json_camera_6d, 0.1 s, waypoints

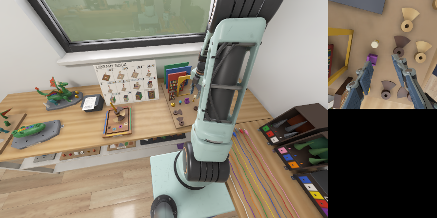R 214 -105 750, 4 54 84, 68 60 -42, 44. Base. Head -10 55. Camera 1480, 0 -57 -82
{"arm": {"position": [0.214, -0.105, 0.750], "rotation": [0.729, -0.591, 0.346, 0.683, 0.597, -0.421], "gripper": 0.044}, "base": [0.000, 0.000, 0.000], "head": [-0.171, 0.962]}

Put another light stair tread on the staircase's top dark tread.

{"arm": {"position": [0.274, -0.086, 0.759], "rotation": [0.731, -0.607, 0.312, 0.679, 0.600, -0.423], "gripper": 0.044}, "base": [0.000, 0.000, 0.000], "head": [-0.165, 0.959]}
